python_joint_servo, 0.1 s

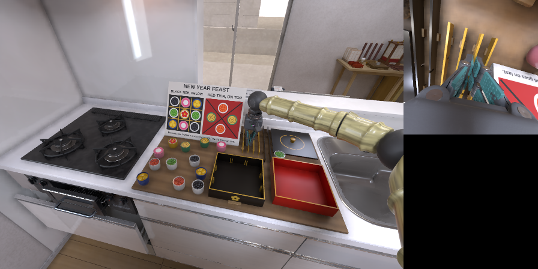R joints 91 32 82 78 93 82 -128, 885 -144 48, 0 1 -100, 10 99 1, 3. Torso joints 642. Base. Camera 136 10 653, 78 10 -61, 13 -99 0
arm.servo_j([1.585, 0.555, 1.427, 1.369, 1.616, 1.438, -2.228])
arm.gripper.move(0.003)
torso.move(0.642)
base.move(0.000, 0.000, 0.000)

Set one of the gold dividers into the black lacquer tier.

arm.servo_j([1.609, 0.557, 1.439, 1.379, 1.624, 1.470, -2.142])
arm.gripper.move(0.000)
torso.move(0.639)
